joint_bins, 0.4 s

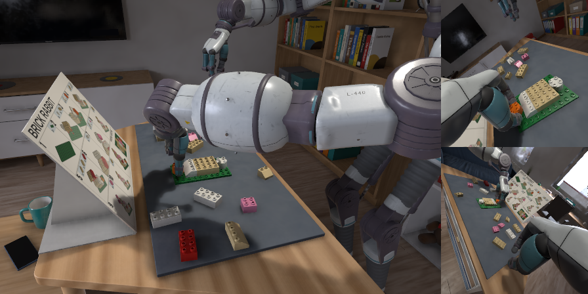R joints -11 72 23 125 75 -52 -6, 509 -424 181, 0 0 -100, 85 52 0, 4, tips 21 40 153, 24 75 155, 8 54 93. L joints 80 23 -72 72 93 -61 -59, 745 -42 44, 0 -4 -100, 8 100 -4, 13, tips 22 -34 153, 24 -80 155, 9 -55 79. Torso joints 486. Camera 864 662 471, -29 -84 -47, -95 32 1

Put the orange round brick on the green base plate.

128 128 128 128 128 128 128 9 128 128 128 128 128 128 128 128 128 127 128 128 129 127 128 128 0 129 127 128 128 128 128 128 127 128 128
